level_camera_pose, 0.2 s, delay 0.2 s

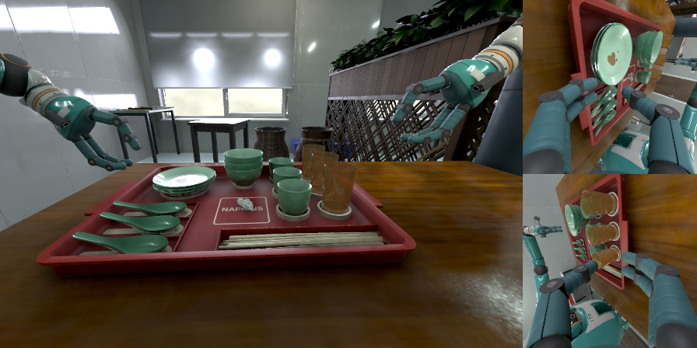R 285 49 397, -76 65 0, 65 76 -1, 33, tips 0 -26 145, 12 24 146, -12 24 147. L -284 108 410, 77 64 0, 64 -77 0, 34, tips 0 26 146, 12 -25 146, -12 -25 146. Base. Head 0 21. Camera 958, 0 35 94, 100 0 0
R571512349424565500565576499033t500500500i500500500m500500500 L429527353577564500564423500034t500500500i500500500m500500500 B500500500 E500500

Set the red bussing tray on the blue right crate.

R566520350424565498565576501034t500499500 L429527352577564500564423500034
